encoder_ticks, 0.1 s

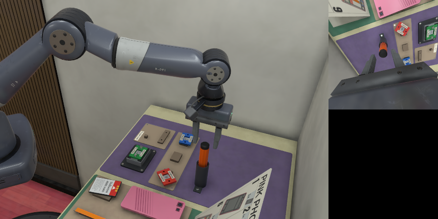R joints 27 61 35 -1 84 -71, 624 -294 167, 0 -1 -100, -70 72 0, 46. Torso joints 524. Base. Camera 267 -829 714, 33 75 -57, 92 -39 1
2359,2742,2446,2041,3003,1235,46,524,0,0,2048

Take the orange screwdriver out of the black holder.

2361,2756,2477,2043,2957,1234,36,524,0,0,2048
